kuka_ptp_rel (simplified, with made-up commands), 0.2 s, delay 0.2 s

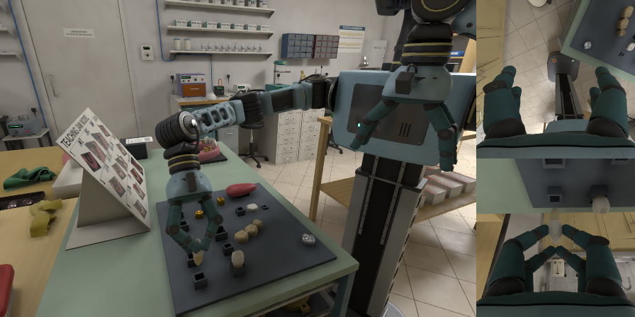R joints 81 23 -76 46 -75 67 39, 676 -104 111, 23 55 -80, -93 37 0, 14, tips 19 -15 131, 19 15 131, -19 7 128, -19 -7 128. L joints 98 34 -66 106 -74 115 -13, 398 107 280, 0 0 -100, 0 -100 0, 112, tips 19 66 131, 19 -66 131, -19 -66 131, -19 66 131. Torso joints 710. Base. Camera 868 197 418, -64 -67 -37, -72 69 0

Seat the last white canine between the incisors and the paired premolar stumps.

R: PTP_REL {A1 -0.74, A2 10.50, A3 0.53, A4 12.67, A5 -0.04, A6 -0.49, A7 5.06}
R: GRIP(0.5)
L: PTP_REL {A1 -0.03, A2 0.08, A3 0.01, A4 0.01, A5 -0.01, A6 -0.01, A7 -0.07}
